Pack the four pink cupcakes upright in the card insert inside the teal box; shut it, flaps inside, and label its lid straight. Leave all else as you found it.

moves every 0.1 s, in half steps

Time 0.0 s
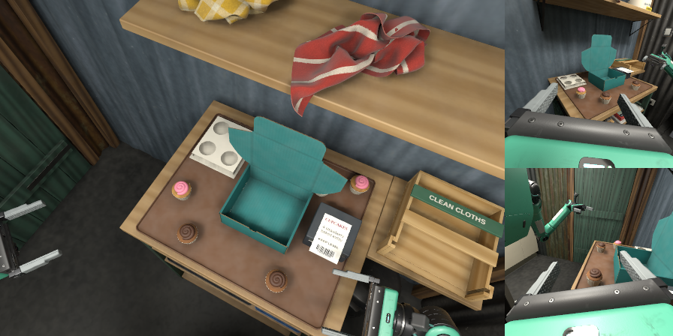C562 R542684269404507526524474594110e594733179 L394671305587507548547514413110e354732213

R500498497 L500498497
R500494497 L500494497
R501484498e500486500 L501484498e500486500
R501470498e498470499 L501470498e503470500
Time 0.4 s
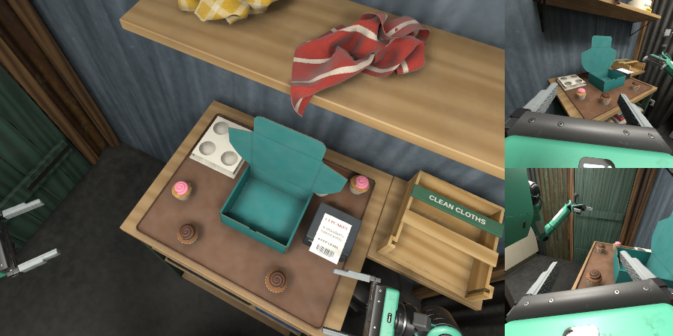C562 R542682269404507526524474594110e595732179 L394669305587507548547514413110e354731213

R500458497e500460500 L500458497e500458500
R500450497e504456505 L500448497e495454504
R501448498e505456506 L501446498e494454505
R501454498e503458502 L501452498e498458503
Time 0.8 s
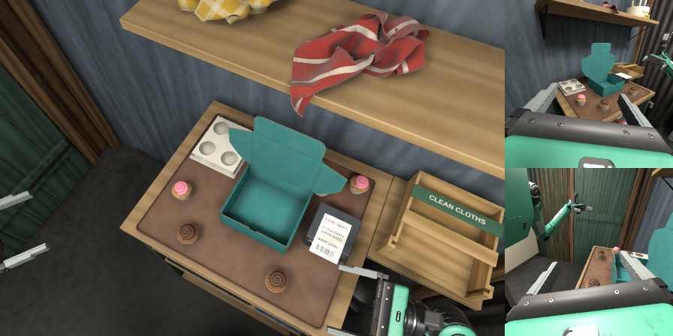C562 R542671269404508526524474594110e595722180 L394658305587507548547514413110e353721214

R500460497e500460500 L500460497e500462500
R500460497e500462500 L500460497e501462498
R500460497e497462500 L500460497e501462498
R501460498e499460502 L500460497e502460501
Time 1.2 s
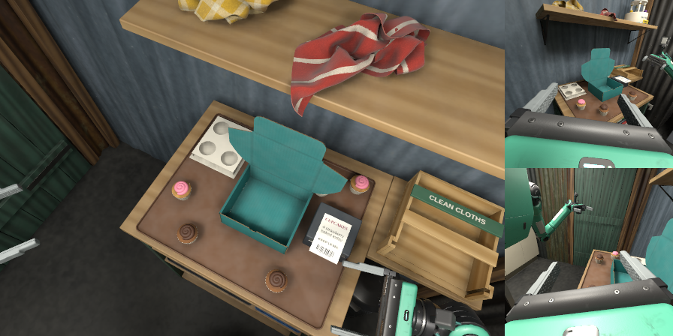C562 R542662269404507526524474594110e595713180 L394649305587507548547514413110e353712214

R501458498e500458500 L501458498e500460500
R500458497e500460500 L501458498e500460500
R500462497e498462499 L501460496e501462498
R500472497e493464495 L500470497e506466495
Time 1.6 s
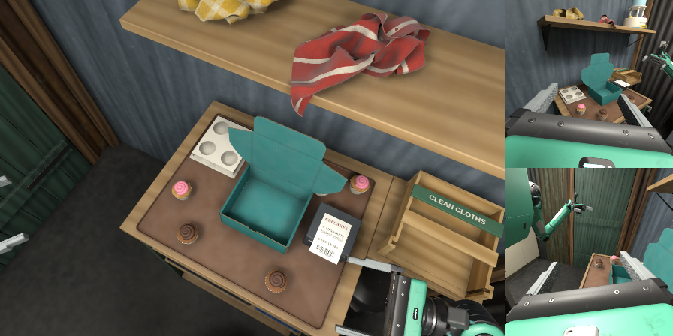C562 R542654269404507526524474594110e595704180 L394641305587507548547514413110e353703214

R500484497e495478494 L500484497e506478495
hold
hold
hold
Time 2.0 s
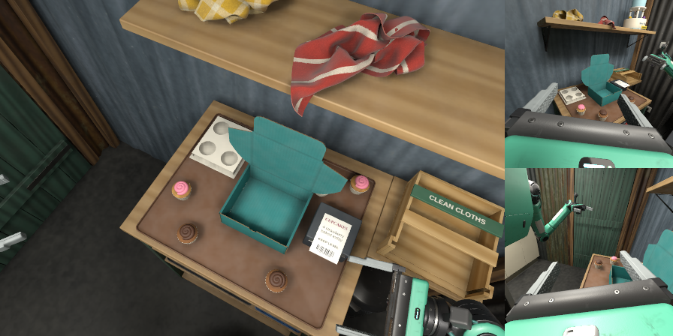C562 R542653269404507526524474594110e594702179 L394640305587507548547514413110e354701213

hold
hold
B502505494
B507517480
B514531463
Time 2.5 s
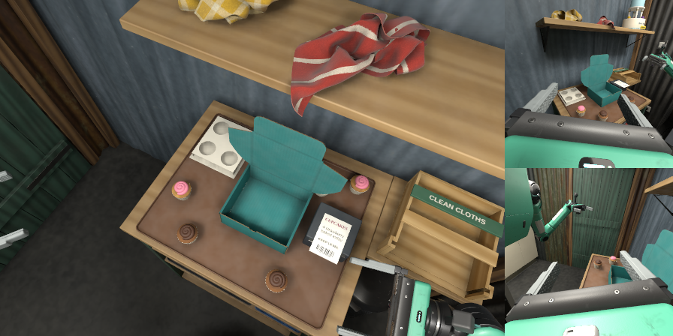C562 R543653268405507529526474593110e592701177 L396639307589507546545514412110e352701218

B520542450
B522547444
B522547444
B519541450
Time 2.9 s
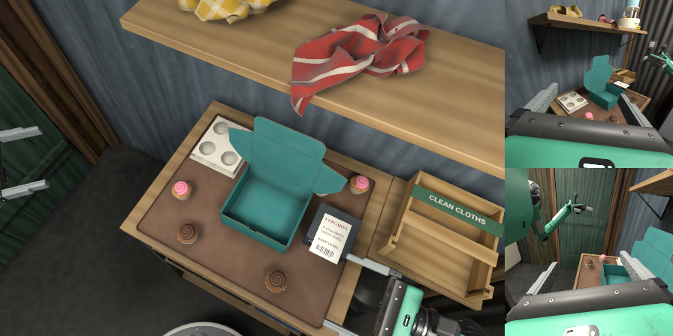C562 R538653271411508544541474587110e573702172 L399640334595507531530513405110e343701251

B514530463
L507494490 B508517479
hold
hold
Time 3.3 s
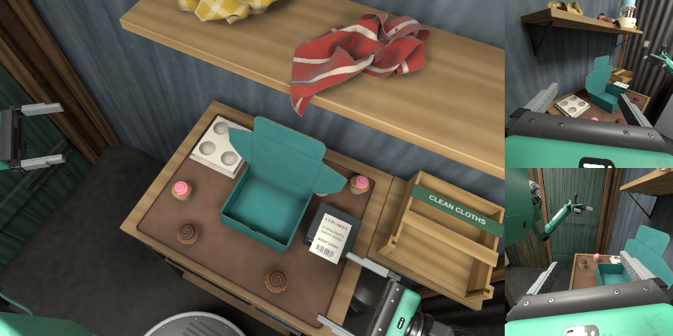C562 R538653272414508551547474584110e565701170 L404640345597507523522513403110e342701266

R502498494
L497500500
hold
hold
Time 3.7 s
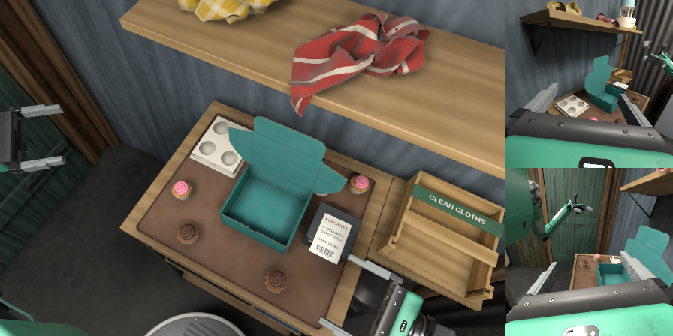C562 R538653272414507550547474584110e565701171 L404640344597507524523513404110e342701266

hold
hold
hold
hold
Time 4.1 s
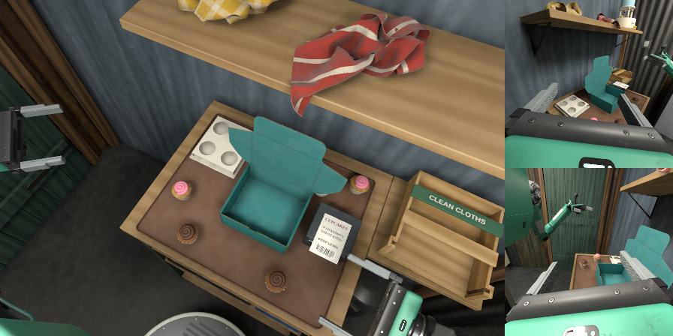C562 R538653272414507550547474584110e565701171 L404640344597507524523514404110e342701266

R506504509497504500464 L508506503502504504477
R517508522494510498500 L521516508503508507500
R531516539488518496500 L537528517505516513500
R542524555481526496500 L551542524508522520500
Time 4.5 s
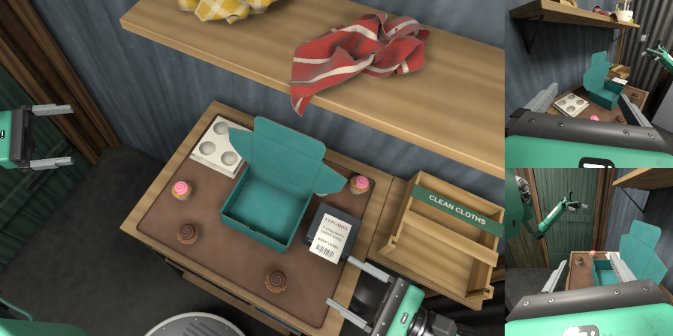C562 R542655277418511556553478582074e567700172 L409644346598512517515517403110e341699270

R551530570476534495500 L562552530510526524500
R558534578475538494500 L568556531510530527500
R559536579472538495500e532478530 L570558533510530527500e499464585
R559538579472538495500e529480538 L569560534510530527500e509464587
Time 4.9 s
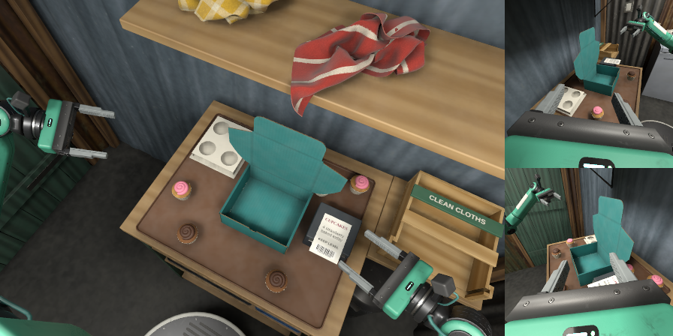C562 R554663294436527572572491568074e574696176 L424656354595530497489525404087e339692286

R558538581473540493500e529480545 L571560535510530527500e517462590
R555538581473540493500e526480553 L569558534512530528500e528462591
R554538580473540493500e521482564 L566558535512530528500e544468590
R551536580470542494500e514484576 L566558535510530527500e561474587
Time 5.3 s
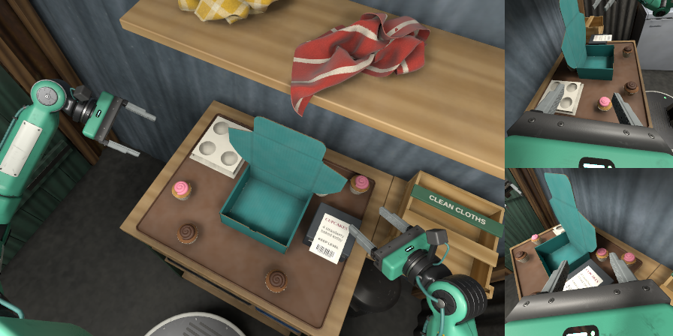C562 R566672312460546579589499546074e580691187 L440670362584550478461527412087e345684306

R546536584470542494500e506486588 L568558536510530527500e573478584
R540536582473540493500e500488593 L567558537512530528500e585482577
R536532574475536494500e494488591 L567558537512530528500
R529526562477532494500 L567556537510530527500
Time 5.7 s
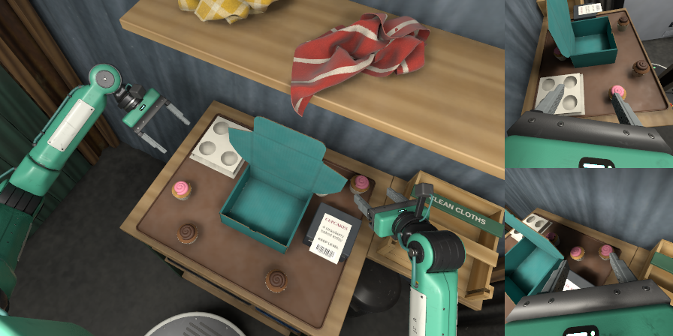C562 R576681330485564575598501518074e580689206 L454684370564568465436523427087e363680323

R519518546483524496500 L565556536510530527500
R510510527490516497500 L565556536513530526500
R505502511 L568554536513530526500e600452556
L565554536510530527500e605446550
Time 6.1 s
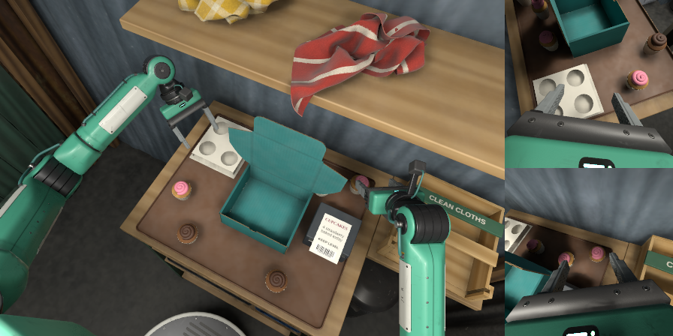C562 R579684338496571571600500505074e579687216 L469697379540582458417513446087e385672335

L558550536510528524500
L552544530509524521500
L537530521508516516500
L522518511506510509500
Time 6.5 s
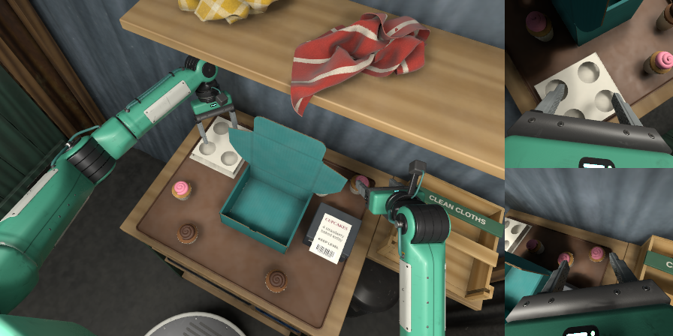C562 R579684338496571571600500505074e579687216 L480707386518589458407501463087e406664341

L509508504
hold
hold
hold
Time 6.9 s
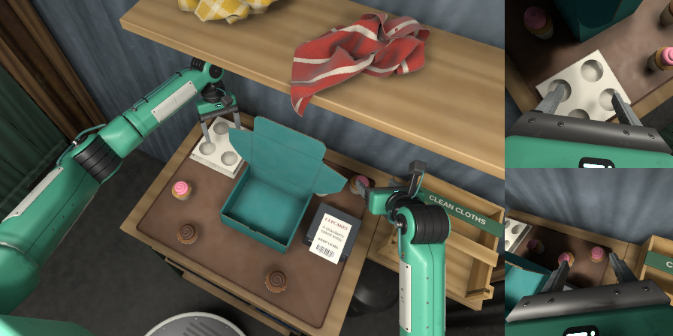C562 R579684337496571571600500505074e579687216 L482708387516590459406500465087e409663341

hold
hold
L498496496
hold
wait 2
